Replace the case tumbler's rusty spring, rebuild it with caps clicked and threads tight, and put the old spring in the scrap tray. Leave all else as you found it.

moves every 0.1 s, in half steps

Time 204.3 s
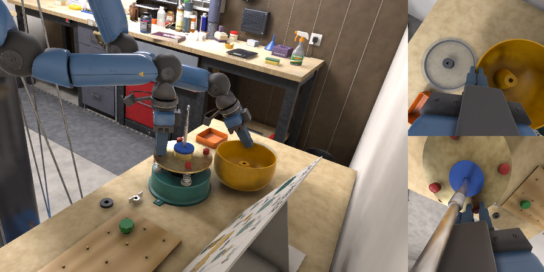C528 R485613432500600499517499401017e407551418 L556622472557582495479508402006e445560494

R500502500
hold
hold
hold
R500508500
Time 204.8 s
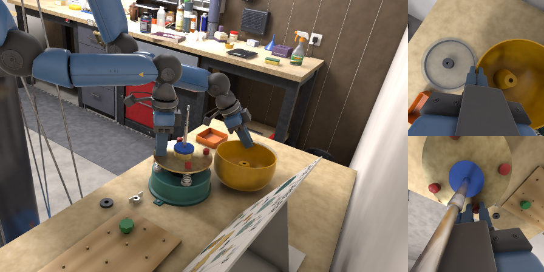C528 R485613432500600499517499401017e407551418 L556622472558582495479508402006e445560494

R500514500
R500514500
R498520500
R498524500
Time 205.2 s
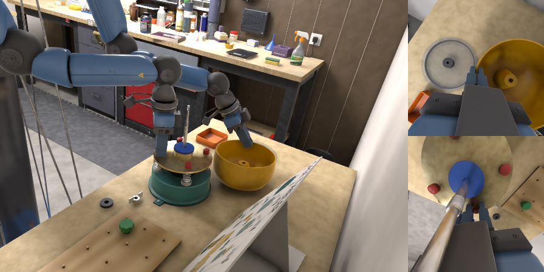C528 R485614432500600499517499401017e407550418 L555622472558581495479508402006e445560494

R498526500
hold
hold
R500510500
R500496500
